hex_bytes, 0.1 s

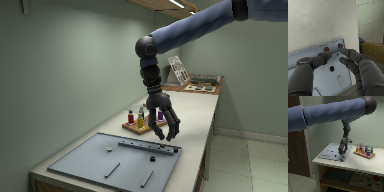R 86 378 797, 24 95 -20, 72 -31 -62, 22, tips 0 -23 176, 15 22 178, -15 22 178. Base. Camera 450, 0 26 97, 100 1 0

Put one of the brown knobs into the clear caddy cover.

8057EA83F800800800DA3800800800800800800800800800800800800
